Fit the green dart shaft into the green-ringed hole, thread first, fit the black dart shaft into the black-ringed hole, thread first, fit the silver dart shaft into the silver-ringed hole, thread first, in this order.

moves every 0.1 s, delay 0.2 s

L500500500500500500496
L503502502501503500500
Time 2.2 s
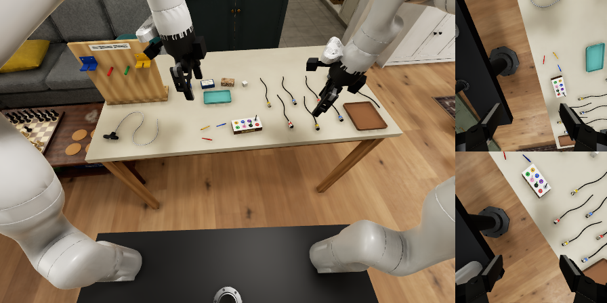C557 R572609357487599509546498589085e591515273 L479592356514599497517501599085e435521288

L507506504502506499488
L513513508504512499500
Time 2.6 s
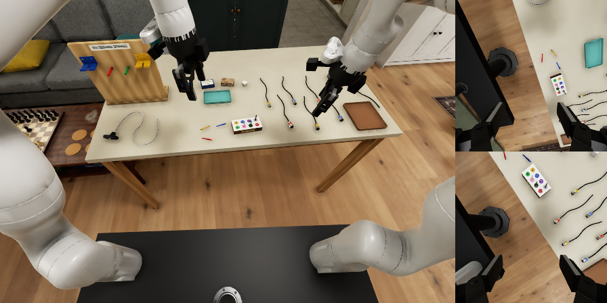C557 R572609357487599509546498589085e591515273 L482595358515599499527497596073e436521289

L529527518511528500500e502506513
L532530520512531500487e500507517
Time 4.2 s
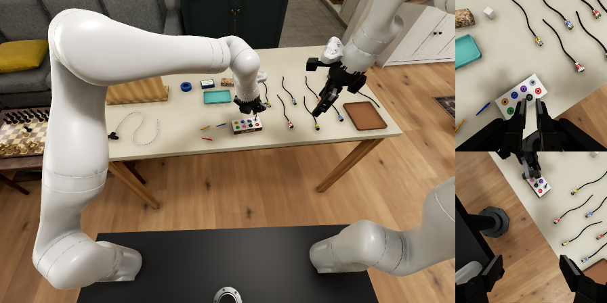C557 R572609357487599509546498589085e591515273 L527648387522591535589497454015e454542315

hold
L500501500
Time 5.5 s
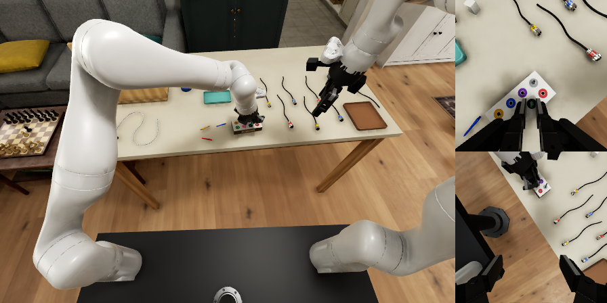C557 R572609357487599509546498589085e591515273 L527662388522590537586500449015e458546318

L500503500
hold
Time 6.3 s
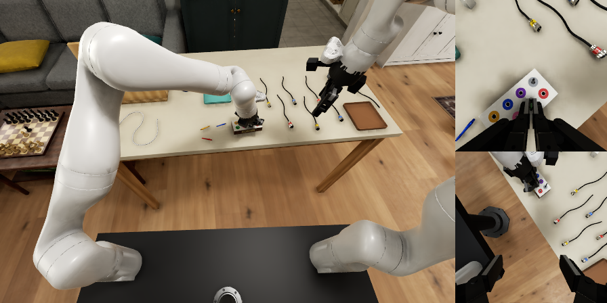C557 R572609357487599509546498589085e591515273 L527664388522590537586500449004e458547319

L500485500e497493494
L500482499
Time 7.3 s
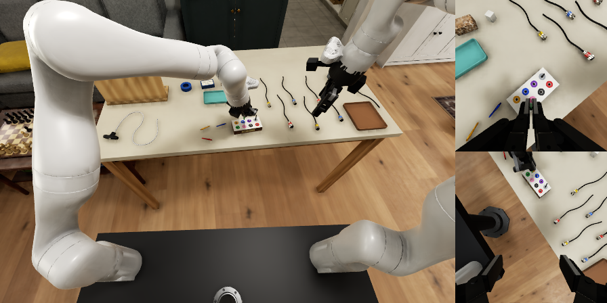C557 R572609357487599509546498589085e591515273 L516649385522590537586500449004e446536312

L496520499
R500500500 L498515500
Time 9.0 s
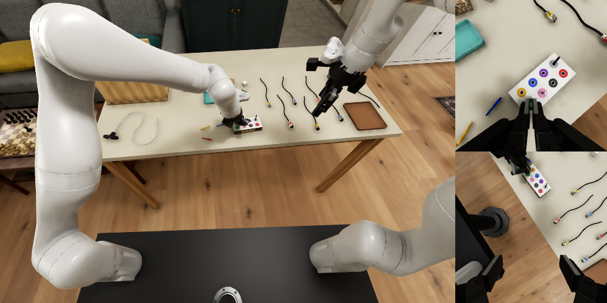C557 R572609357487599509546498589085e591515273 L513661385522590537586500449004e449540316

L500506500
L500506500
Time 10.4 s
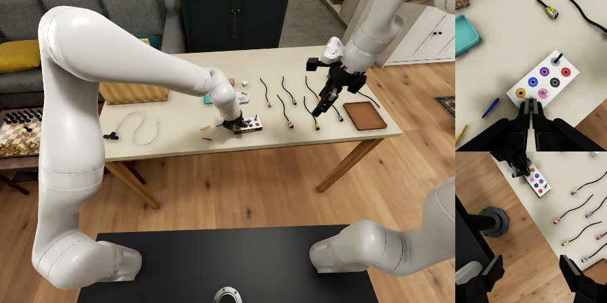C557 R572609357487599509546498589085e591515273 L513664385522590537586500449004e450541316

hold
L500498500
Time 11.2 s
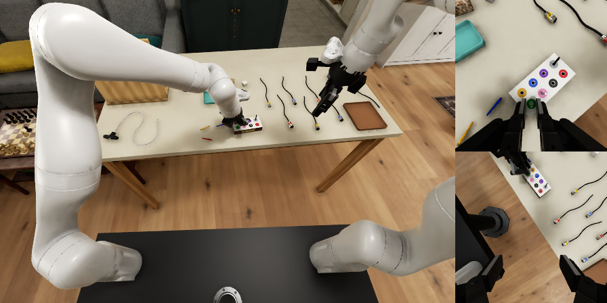C557 R572609357487599509546498589085e591515273 L513658385522590537586500449016e447538314

L529496515
L533502517
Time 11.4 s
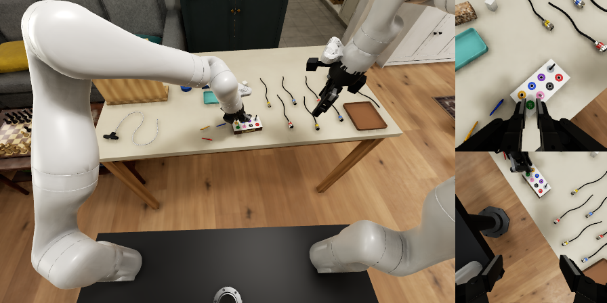C557 R572609357487599509546498589085e591515273 L516654387522590537586500449016e448539315

L531503517501500500500
L526501514
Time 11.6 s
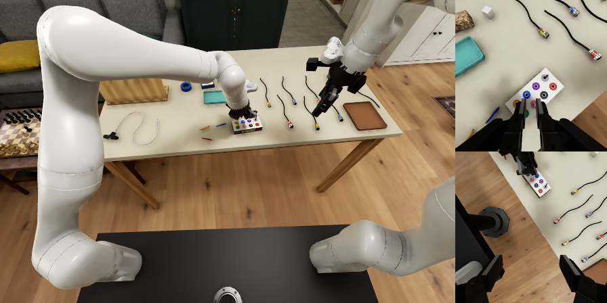C557 R572609357487599510546498589085e591515273 L523654390522590537586500449016e453544319

L518501510
L510501506
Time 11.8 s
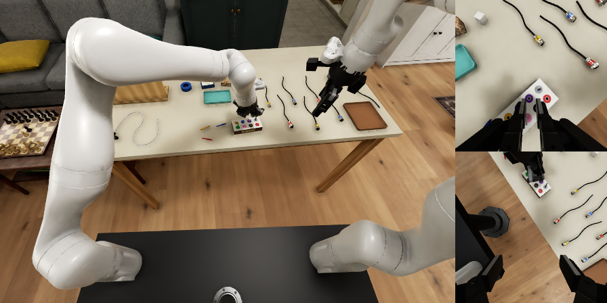C557 R572609357487599510546498589085e591515273 L529654394522590538586500449016e457548321

L505500502
hold
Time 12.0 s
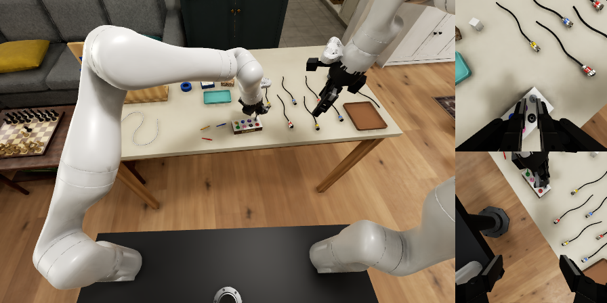C557 R572609357487599510546498589085e591515273 L533655396522590538586500449016e458550322

hold
hold
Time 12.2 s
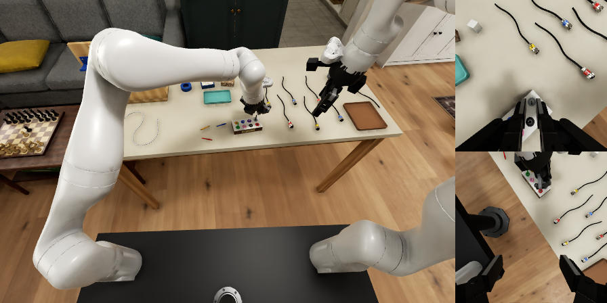C557 R572609357487599510546498589085e591515273 L533654396522590538586500449016e459550322

L500508501
L500516501
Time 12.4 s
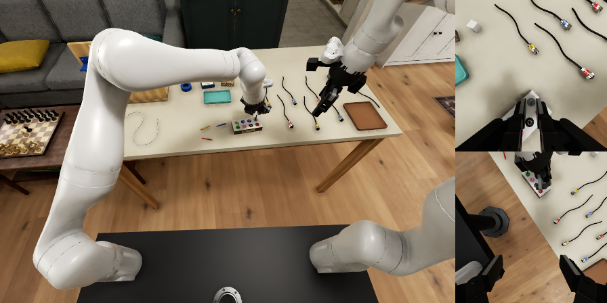C557 R572609357487599510546498589085e591515273 L533655396522590538586500449016e459550322

L499522500
L500518500500500499484
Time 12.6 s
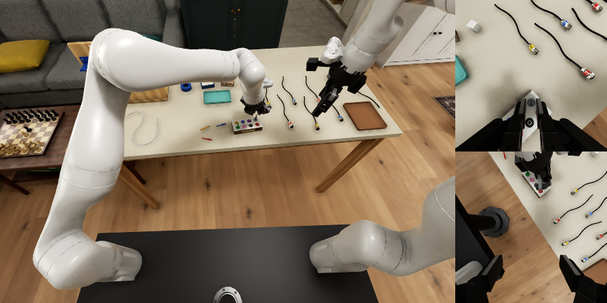C557 R572609357487599509546498589085e591515273 L533657396522590538586500449016e460552323

L500511500
L499506500
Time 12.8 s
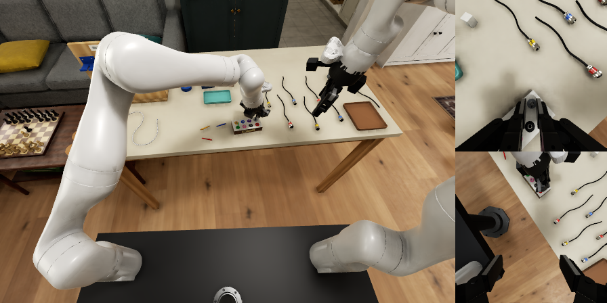C557 R572609357487599509546498589085e591515273 L533661396522590538586500449016e460553324

L500501500
hold
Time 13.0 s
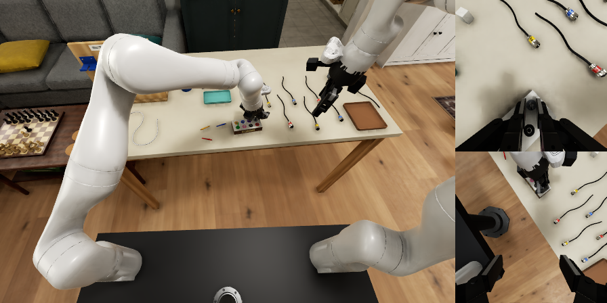C557 R572609357487599509546498589085e591515273 L533664396523590538586500449016e460554324

L501500500
hold
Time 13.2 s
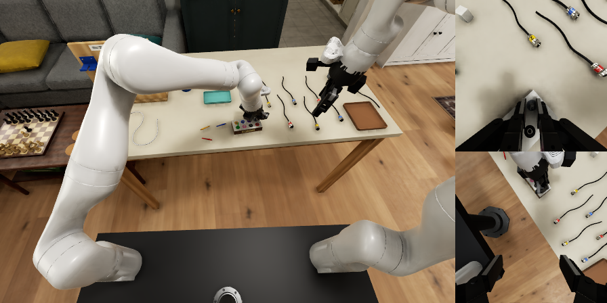C557 R572609357487599509546498589085e591515273 L533664396523590538586500449006e460554324

hold
hold
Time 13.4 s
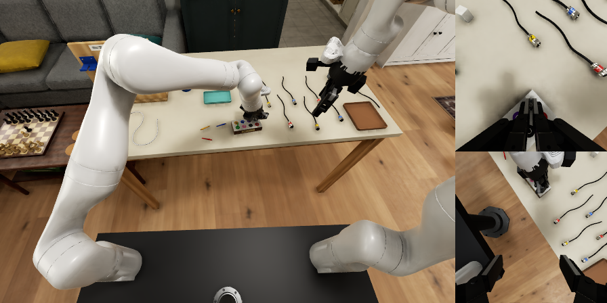C557 R572609357487599509546498589085e591515273 L533664396523590538586500449004e460554324

L500496500
L500490500
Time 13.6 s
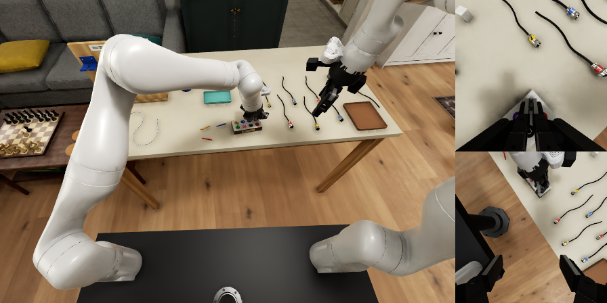C557 R572609357487599509546498589085e591515273 L533664396523590538586500449004e461554324

L500483500
L499481499
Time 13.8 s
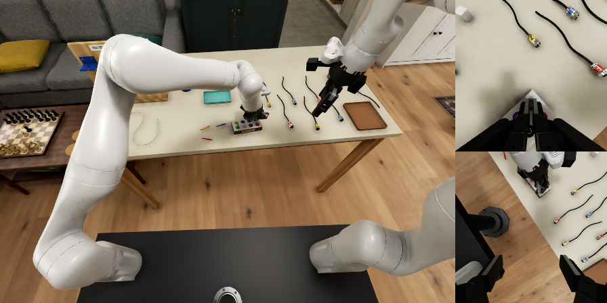C557 R572609357487599509546498589085e591515273 L533663396523590538586500449004e460553324

L494482494e496487489
L490484489e494483486
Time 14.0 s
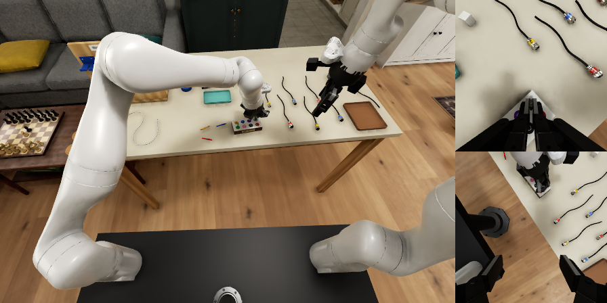C557 R572609357487599509546498589085e591515273 L533659396523590538586500449004e459551323

L488494483e492484487
L487503481e493487489
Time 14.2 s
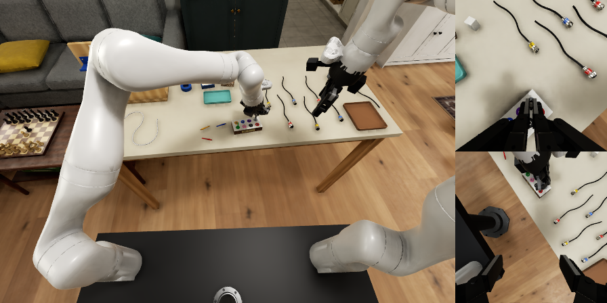C557 R572609357487599509546498589085e591515273 L532655394523590538586500449004e457547319

L490509487e497493494
L496509495e501499499
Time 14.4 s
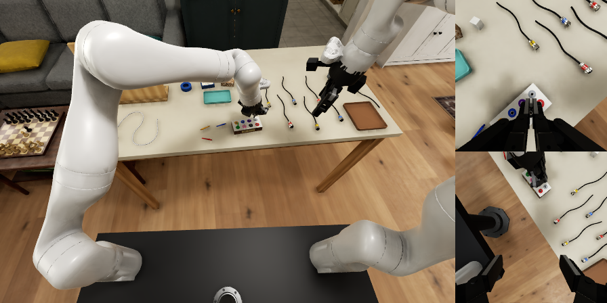C557 R572609357487599509546498589085e591515273 L529654390523590538586499449004e456544317

L499507499500500501500e502502502
L500503499
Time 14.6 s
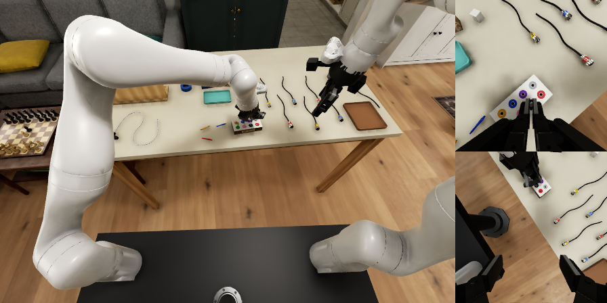C557 R572609357487599509546498589085e591515273 L527656388523589538586500449004e456544316

hold
hold
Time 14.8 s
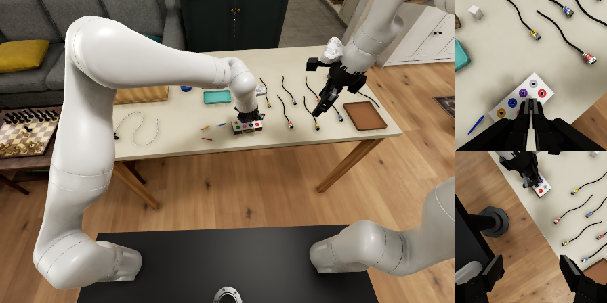C557 R572609357487599509546498589085e591515273 L527657388522590538586500449004e456544317

hold
L501502500
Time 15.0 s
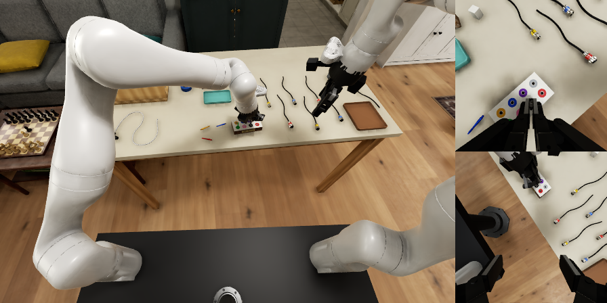C557 R572609357487599509546498589085e591515273 L527657388522590538586500449004e456544317

L501505500
L501506499
L500506499
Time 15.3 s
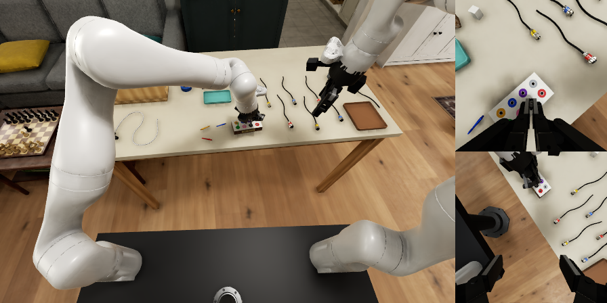C557 R572609357487599509546498589085e591515273 L527657388522590538586500449004e457544317

L500505500
L500506500
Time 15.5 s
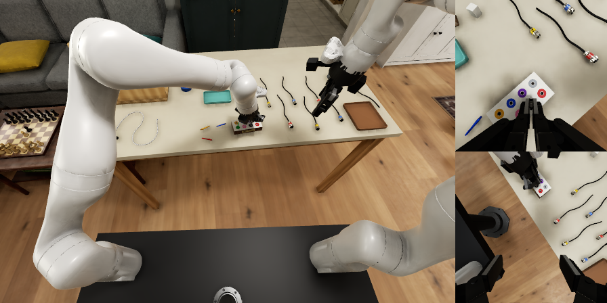C557 R572609357487599509546498589085e591515273 L528659388522590538586500449004e457545317

L500506500
L500506500
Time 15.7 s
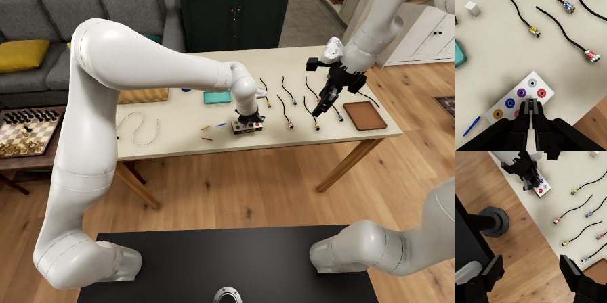C557 R572609357487599509546498589085e591515273 L528660388522590538586500449004e457545317

L499506500
L500506500
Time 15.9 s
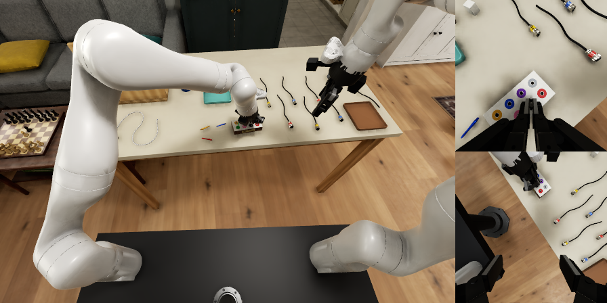C557 R572609357487599509546498589085e591515273 L528661388522590538586500449004e458546318

L500507500
L500505500
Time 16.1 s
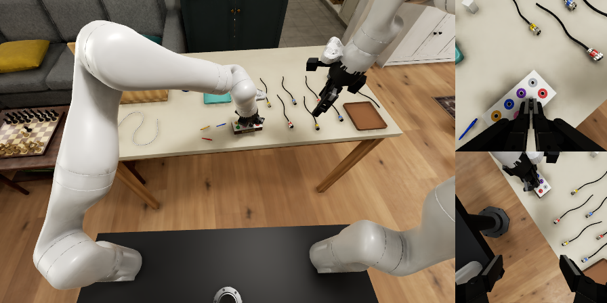C557 R572609357487599509546498589085e591515273 L528662388522590538586500449004e458546318

L500503500
hold
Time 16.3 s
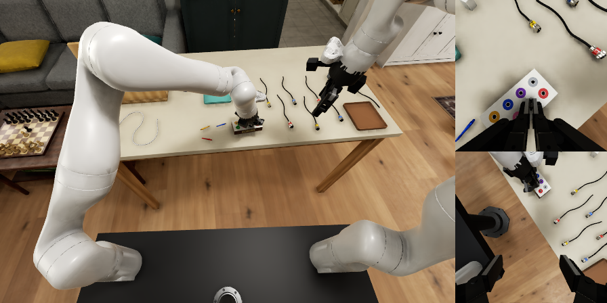C557 R572609357487599509546498589085e591515273 L528664388522590538586500449004e459547318

hold
L500500500
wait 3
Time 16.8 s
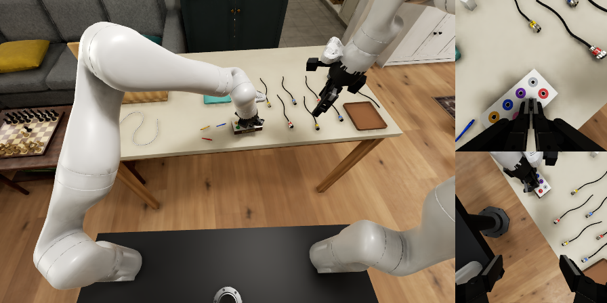C557 R572609357487599509546498589085e591515273 L528664388522590538586500449004e459547318

L500500500500500500510
hold
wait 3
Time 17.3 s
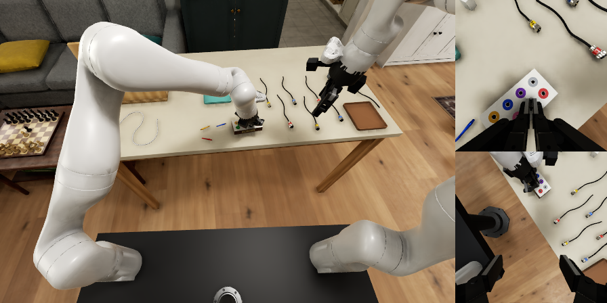C557 R572609357487599509546498589085e591515273 L528664388522590538586500449004e459547318

hold
L500498501
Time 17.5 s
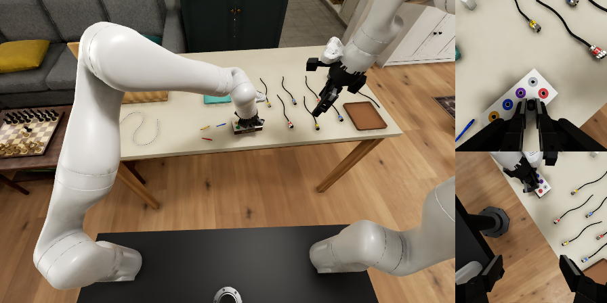C557 R572609357487599509546498589085e591515273 L528664388522590538586500449016e459547318

L500494501
L500488501
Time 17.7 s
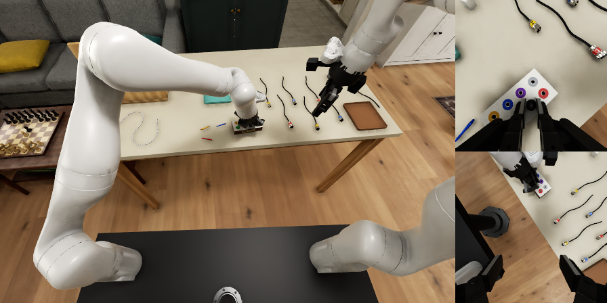C557 R572609357487599509546498589085e591515273 L528664388522590538586500449016e459547318

L500482500
L496481499
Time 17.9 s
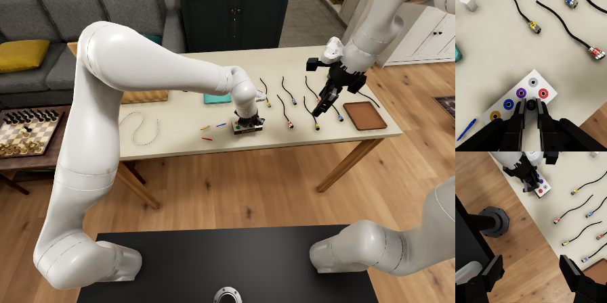C557 R572609357487599509546498589085e591515273 L528661388522590538586500449016e458546318

L489484498499499500500
L483489497499498501500
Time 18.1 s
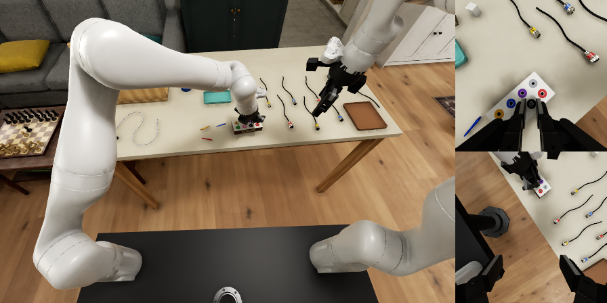C557 R572609357487599509546498589085e591515273 L527657388522590538586500449016e456544317

L483496497499498501500
L489500497499499500500
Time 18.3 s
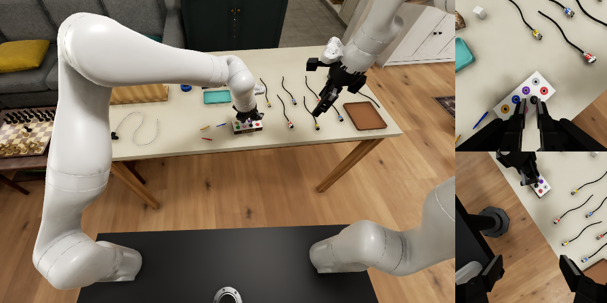C557 R572609357487599509546498589085e591515273 L523654387521590538587500451016e453541315

L494501499
L499500500
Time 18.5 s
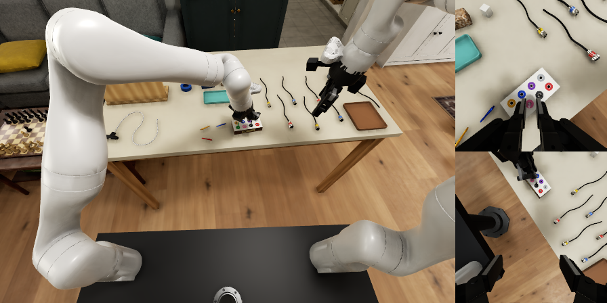C557 R572609357487599509546498589085e591515273 L520654387521590538587500451016e451540315

hold
hold
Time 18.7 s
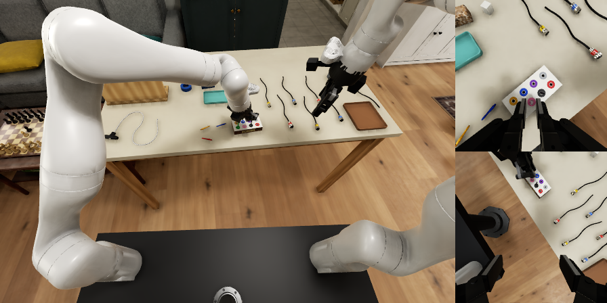C557 R572609357487599509546498589085e591515273 L520654386521590538587500451016e451540315

L500509500
L500518500
L500522499
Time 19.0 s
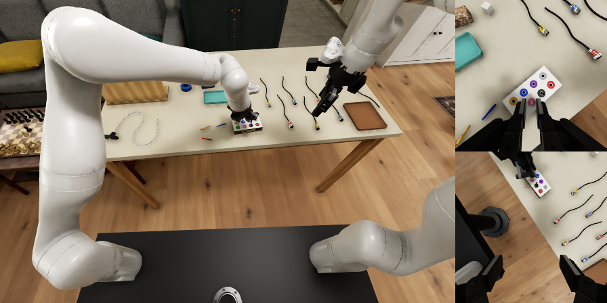C557 R572609357487599509546498589085e591515273 L520654387521590538587500451016e451541315

L500517499500500500484
L500511500
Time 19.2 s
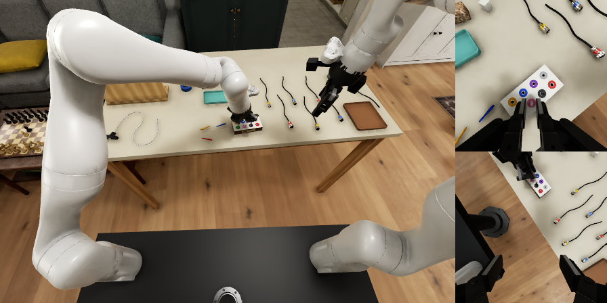C557 R572609357487599509546498589085e591515273 L520659386521591537587500451016e453543317

L500507500
hold
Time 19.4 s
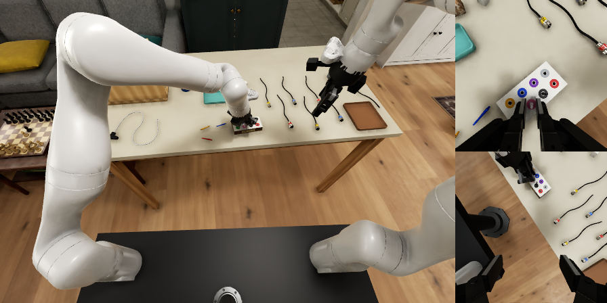C557 R572609357487599509546498589085e591515273 L520662386521591537587500452016e454544318

hold
hold
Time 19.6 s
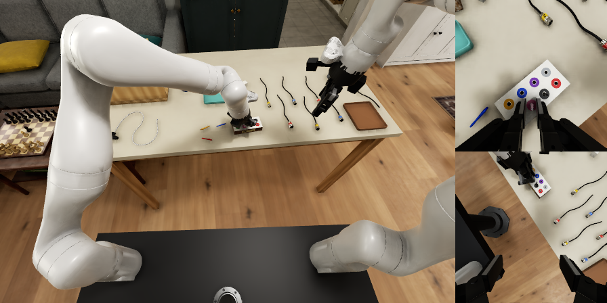C557 R572609357487599509546498589085e591515273 L520664386521590537587500452014e454544318

hold
L500500500
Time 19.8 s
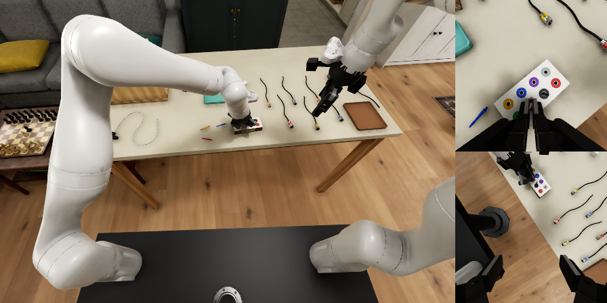C557 R572609357487599509546498589085e591515273 L520664386521591537587500451004e454544318

hold
hold
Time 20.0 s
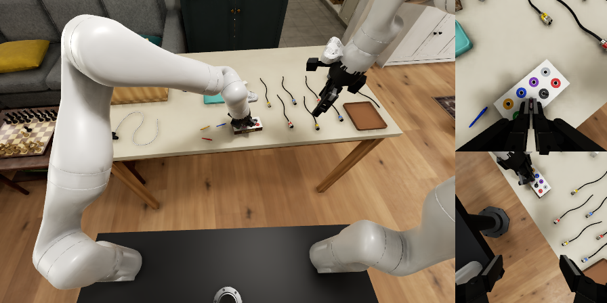C557 R572609357487599509546498589085e591515273 L520664386521590537587500452004e454544318

L500496500
L500491500
L500484500
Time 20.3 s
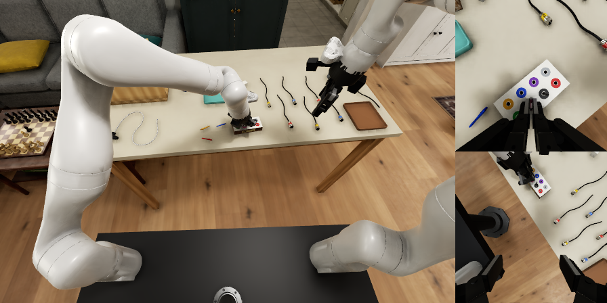C557 R572609357487599509546498589085e591515273 L520663386521591537587500451004e454544318

L500482500
L500477501
